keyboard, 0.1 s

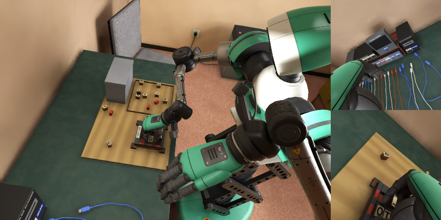R 36 841 586, 0 100 0, -99 0 11, 15, tips 15 25 124, 15 66 126, 7 45 63, -10 43 56, -22 42 51. L 107 452 221, 0 100 0, 98 0 19, 96, tips 15 12 123, 21 -106 124, 4 -106 125, -13 -107 122, -28 -104 102. Base. Camera 902, 9 74 67, 99 -12 0

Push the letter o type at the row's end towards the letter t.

R> a5 r3 s4 x1 thumb 0 -1 0 ring 0 0 4 little 1 -1 3
